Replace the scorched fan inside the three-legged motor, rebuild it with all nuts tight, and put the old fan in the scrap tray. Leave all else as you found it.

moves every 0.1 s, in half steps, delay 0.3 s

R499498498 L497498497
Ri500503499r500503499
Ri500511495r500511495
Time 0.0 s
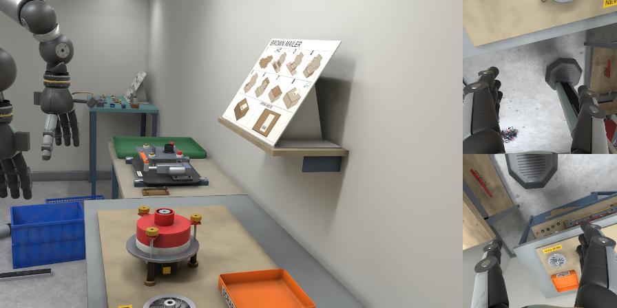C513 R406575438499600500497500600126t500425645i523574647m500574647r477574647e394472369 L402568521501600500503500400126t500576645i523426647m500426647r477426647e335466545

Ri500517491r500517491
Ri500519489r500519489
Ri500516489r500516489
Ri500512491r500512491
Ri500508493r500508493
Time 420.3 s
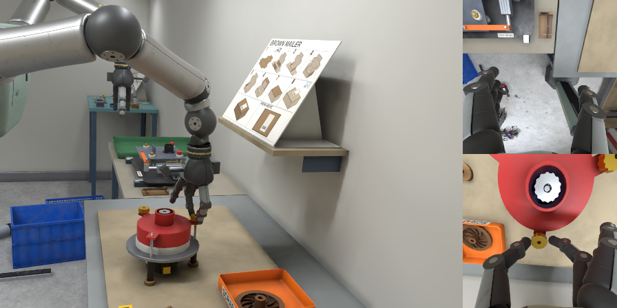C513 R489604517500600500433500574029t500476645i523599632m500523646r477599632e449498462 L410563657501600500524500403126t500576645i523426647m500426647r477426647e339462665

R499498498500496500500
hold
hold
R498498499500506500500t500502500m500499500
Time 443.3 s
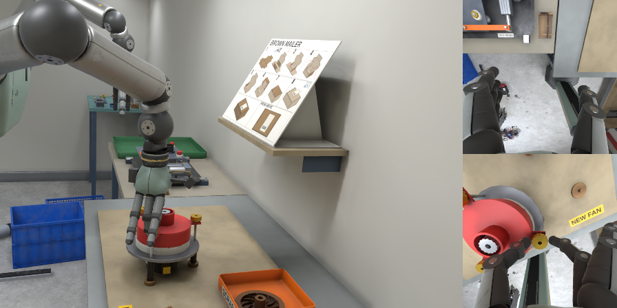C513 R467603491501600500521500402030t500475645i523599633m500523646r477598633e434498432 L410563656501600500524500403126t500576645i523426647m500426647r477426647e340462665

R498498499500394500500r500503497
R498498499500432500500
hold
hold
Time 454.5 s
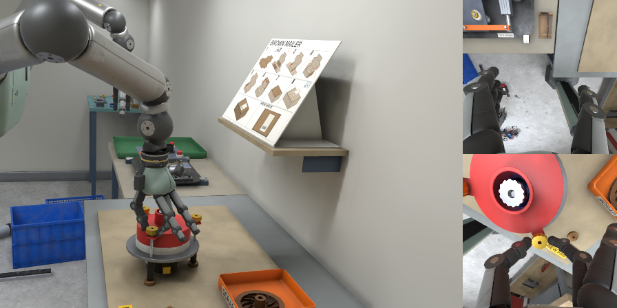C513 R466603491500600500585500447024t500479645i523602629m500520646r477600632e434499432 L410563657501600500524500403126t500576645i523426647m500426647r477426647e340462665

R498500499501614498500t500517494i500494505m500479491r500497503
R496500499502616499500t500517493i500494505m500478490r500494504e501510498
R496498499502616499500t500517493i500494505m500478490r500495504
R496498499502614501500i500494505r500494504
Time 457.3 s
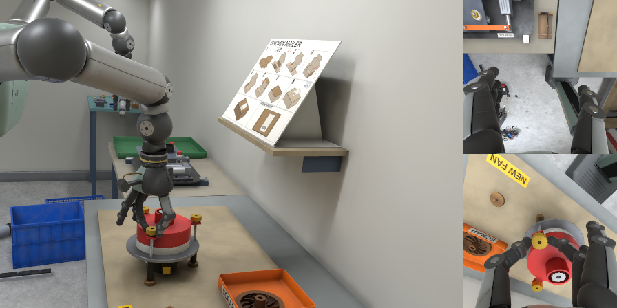C513 R466603491501600500407501537025t500478645i523581644m500520646r477577645e434506429 L410563657501600500524500403126t500576645i523426647m500426647r477426647e340462665

R499498498499384502500i500506497r500507497e502490507
R499498498499386502500i500512493m500501500r500514493
R500498500498386499500i500511493r500514492
R498498499498386499500i500513490r500513491e503490505
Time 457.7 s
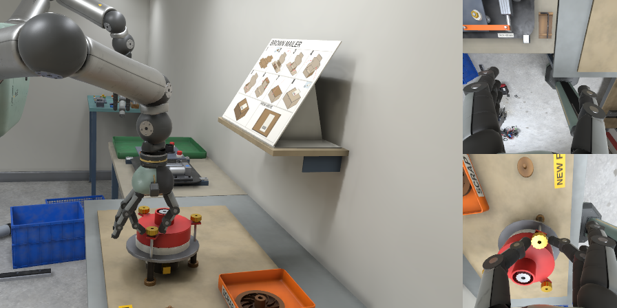C513 R466603490501600500412501453028t500476645i523581644m500521646r477578645e434504430 L410563657501600500524500403126t500576645i523426647m500426647r477426647e340462665

R498498499500386500500r500512491
R498498499500386500500i500509493m500501500e501486504
R498500499500386500500r500506495
R498498499498386499500i500507494r500503497
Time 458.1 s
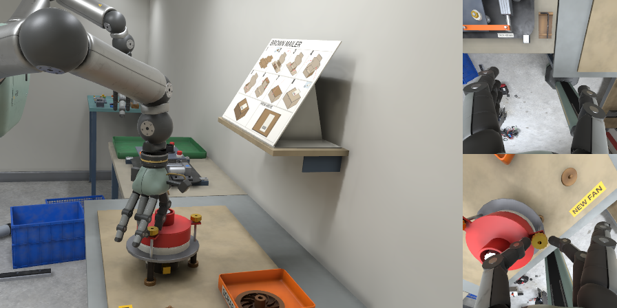C513 R466603490500600500479500402029t500475645i523594637m500522646r477594636e434502431 L410563657501600500524500403126t500576645i523426647m500426647r477426647e340462665

R500498500498386499500i500504496r500502498e502488507
R500498500500394500500
R498498499500432500500
hold
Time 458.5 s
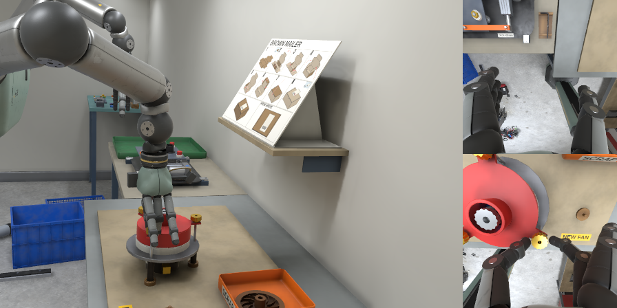C513 R466603491500600500560500420030t500475645i523601631m500523646r477601630e434499432 L410563656501600500524500403126t500576645i523426647m500426647r477426647e340462665

R496500499500496500500
hold
hold
R499498498500506500500t500502500m500499500
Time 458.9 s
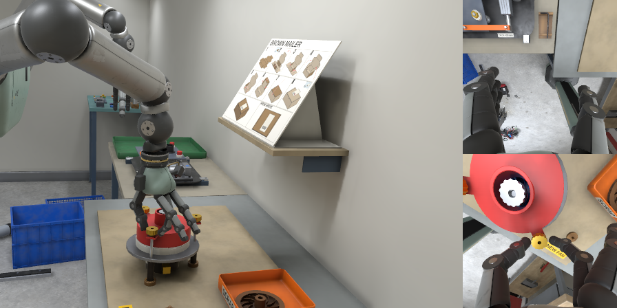C513 R467603491500600500587500451030t500475645i523602629m500523646r477602629e434499432 L410563657501600500524500403126t500576645i523426647m500426647r477426647e340462665

R499498498500510500500t500505500m500496500
R498498499500516500500
R498498499500530500500t500502500m500496500
R501498498501564498500t500499500m500496500e502502501
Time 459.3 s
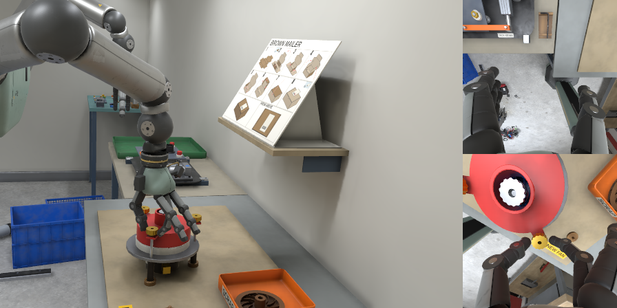C513 R467603490500600500586500449029t500476645i523602629m500523646r477602629e434499432 L410563657501600500524500403126t500576645i523426647m500426647r477426647e340462665

R499500498502598499500t500504499i500499501m500495499r500500501
R498500499502612501500t500511496i500496503m500487495r500498502
R496500499502618501500t500517494i500494505m500479491r500494505e502510501
R496498499500616500500i500494505m500478490r500494505
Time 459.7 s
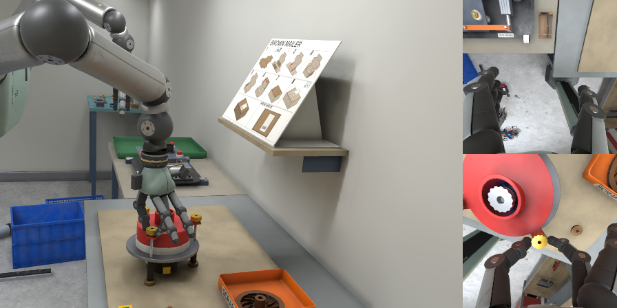C513 R467603490501600500562500422024t500477645i523602629m500519647r477602629e434500431 L410563657501600500524500403126t500576645i523426647m500426647r477426647e340462665

R496498499500616500500t500516494i500494505m500477490r500494505
R498498499500616500500i500494505r500494505
R498498499502616499500i500493504r500493505e501506498
R496498499502616499500i500493504r500493504
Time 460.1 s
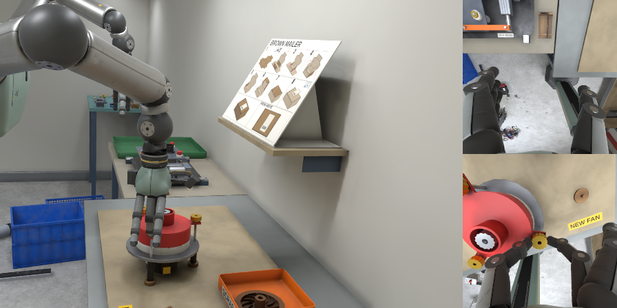C513 R466603490500600500480500402020t500479645i523597634m500518646r477597633e434503431 L410563657501600500524500403126t500576645i523426647m500426647r477426647e340462665

R498498499502616501500i500493504r500493504
R498498499500616500500i500493504r500493504
R498498501500616500500i500493504r500493504e503504503
R498498501502618499500i500494503r500493504
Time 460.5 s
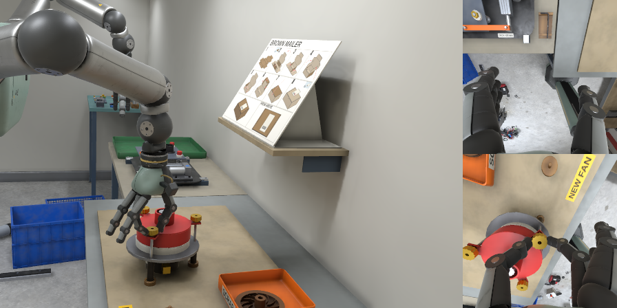C513 R466603490500600500411501453020t500480645i523588639m500517646r477589639e434505430 L410563656501600500524500403126t500576645i523426647m500426647r477426647e340462665

R498498499502616499500i500494503r500494503
R500498500502614501500e503506503
R500498500500608500500
R500498500500568500500
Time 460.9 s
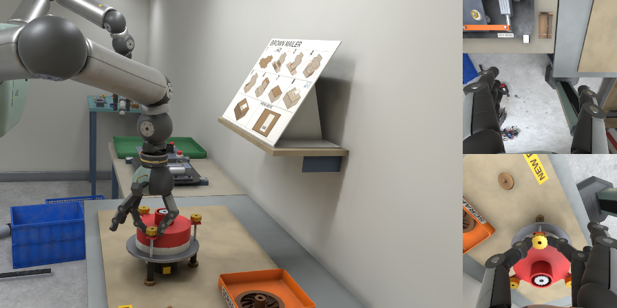C513 R466603491501600500407500538020t500480645i523581644m500518646r477581644e434507429 L410563657501600500524500403126t500576645i523426647m500426647r477426647e340462665

hold
hold
hold
R498498499501496498500t500508497m500488496
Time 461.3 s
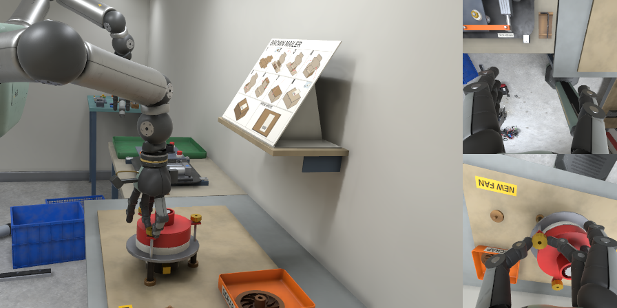C513 R466603491500600500448500585020t500480645i523578645m500518646r477579645e434508429 L410563657501600500524500403126t500576645i523426647m500426647r477426647e340462665

R498498499501490498500t500499500m500499500
R498498499500478500500m500501500
R498498499498462499500
R498500499498430499500t500499500
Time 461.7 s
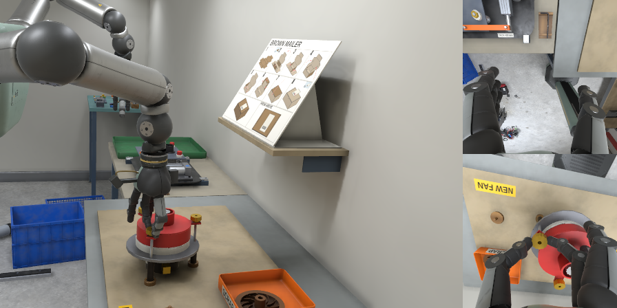C513 R466603491501600501443500582023t500479645i523578645m500519646r477578645e434508429 L410563656501600500524500403126t500576645i523426647m500426647r477426647e340462665

R496500499498402501500m500501500e504486507
R496498499498388501500t500498500m500501500
R498498499500386500500t500498500
R499500498500384500500
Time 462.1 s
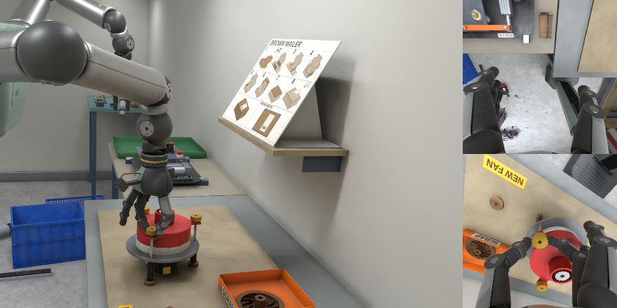C513 R466604491500600500412500547025t500477645i523578645m500520646r477578645e434506430 L410563657501600500524500403126t500576645i523426647m500426647r477426647e340462665

R499498498500384500500i500503499m500501500r500503499e501488504
R499498498498386499500i500513493r500513493
R498498499498386499500i500516491m500502500r500514492
R498498499500386500500i500517489r500516489e501490504
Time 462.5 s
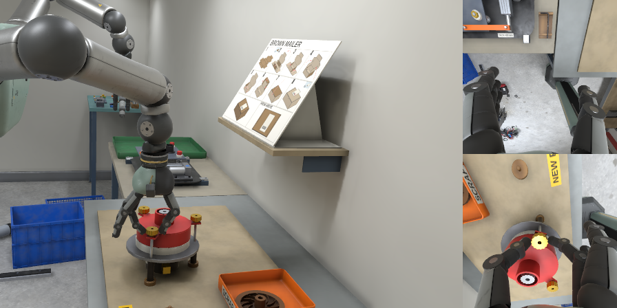C513 R466603490500600500407500463028t500476645i523578645m500521646r477579645e434505430 L410563656501600500524500403126t500576645i523426647m500426647r477426647e340462665

R498498499500386500500i500512491r500511492
R499498498498386499500i500509493r500509493
R499500498498386499500r500506495e504486509
R500500500500384500500
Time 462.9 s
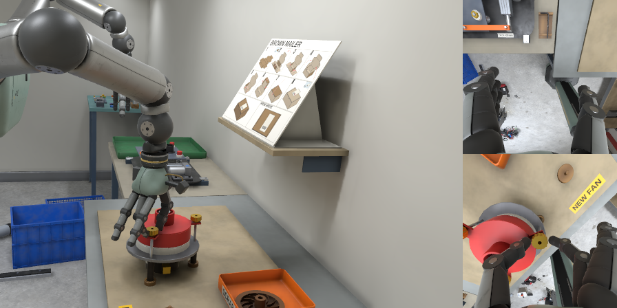C513 R466603490500600500468500405029t500476645i523597634m500523646r477597634e434502430 L410563657501600500524500403126t500576645i523426647m500426647r477426647e340462665

R498498499500386500500i500501499
R498498499498388499500
R498498499498392499500e504486509
R498498499500432500500
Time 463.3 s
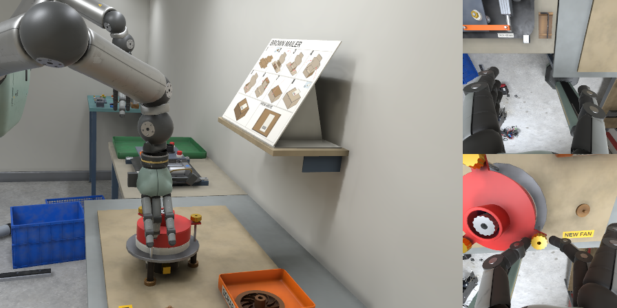C513 R467603490500600500551500414030t500476645i523602630m500523647r477602629e434500431 L410563657501600500524500403126t500576645i523426647m500426647r477426647e340462665

R498498499500476500500
hold
hold
R498500499500504500500t500502500m500498500
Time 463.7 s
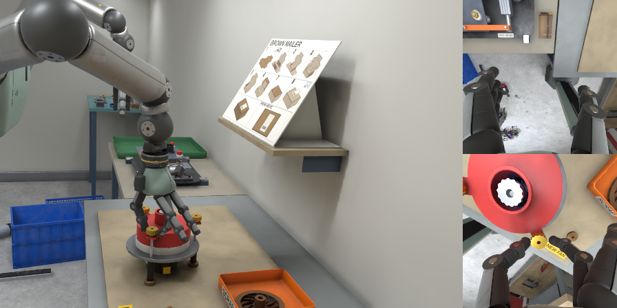C513 R467603490500600500587500451030t500476645i523603629m500523647r477602629e434498432 L410563657501600500524500403126t500576645i523426647m500426647r477426647e340462665

R498498499500510500500t500505500m500495500
R496498501500518500500
R496498501500530500500t500499500m500495500
R498498499502564501500t500501500m500498500
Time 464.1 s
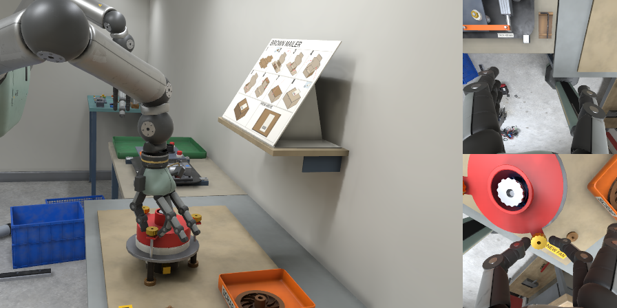C513 R467603490500600500585500448027t500477645i523603629m500521647r477602629e434498432 L410563657501600500524500403126t500576645i523426647m500426647r477426647e340462665

R499500498502598499500t500507498i500497502m500489496r500498502
R497500497501612498500t500513495i500494505m500481492r500494505e501506498
R494500498500616500500t500517494i500494505m500477490
R496498499502616501500t500516494i500494505r500494505
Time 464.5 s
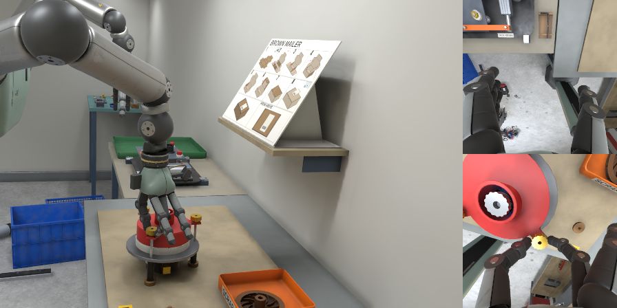C513 R467604490501600500544500410022t500479645i523601631m500518646r477602630e434501431 L410563657501600500524500403126t500576645i523426647m500426647r477426647e340462665

R496498499502616501500i500494505m500477490r500494505
R496498499502616501500i500493505r500494505e502508501
R496498501500616500500i500493504r500493505
R496498501500618500500i500493504r500496503
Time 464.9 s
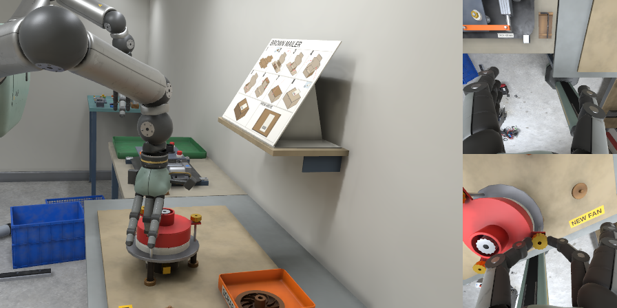C513 R466604490500600500469500405020t500480645i523595636m500518646r477595635e434503430 L410563657501600500524500403126t500576645i523426647m500426647r477426647e340462665

R496498501502616499500i500493504
R496498501502616499500i500493504r500499501e499506496
R496498501502616501500i500493503
R498498501500616500500
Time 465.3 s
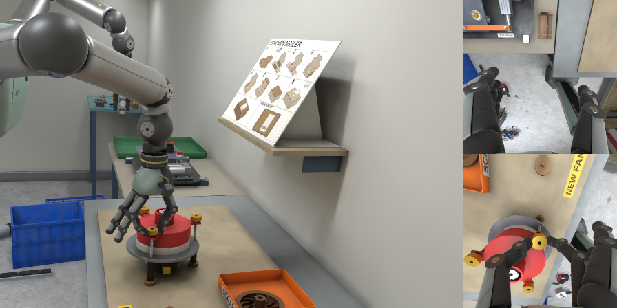C513 R466604490500600500407500463020t500480645i523586641m500517646r477590640e434505430 L410563656501600500524500403126t500576645i523426647m500426647r477426647e340462665

R498498501500614500500t500516494i500496502e505506505
R498498501502618499500
R499498502502608499500
R499498502500566500500
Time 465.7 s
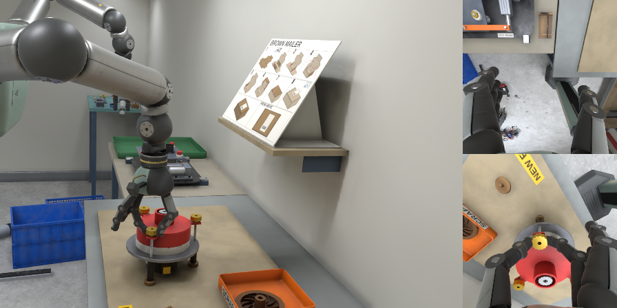C513 R466604491500600500418500557020t500480645i523579645m500517646r477589640e434507430 L410563656501600500524500403126t500576645i523426647m500426647r477426647e340462665

R498498501500524500500
hold
hold
R498498499500496500500t500512496m500483494
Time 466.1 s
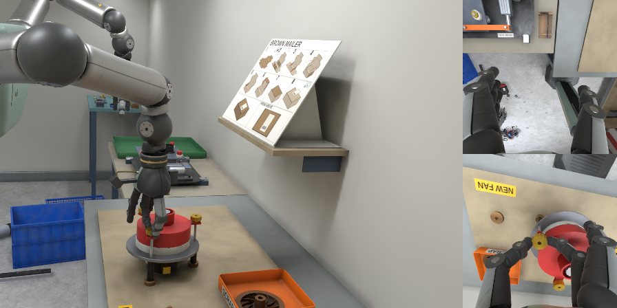C513 R466604491500600500448500585020t500480645i523578645m500517646r477589640e434508429 L410563656501600500524500403126t500576645i523426647m500426647r477426647e340462665

R498498499500490500500t500504499m500494498
R498498501500480500500t500499500m500501500
R498498499500464500500e503492505
R498498499500430500500
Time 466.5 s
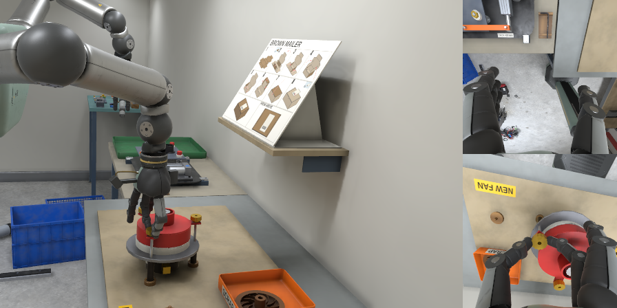C513 R466604491500600500445500583021t500479645i523578645m500518646r477589640e434508429 L410563656501600500524500403126t500576645i523426647m500426647r477426647e340462665

R498498499498400499500t500499500m500501500
R496500499498388499500t500498500m500502500e503492505
R496500499498384499500
R498498499500386500500t500498499
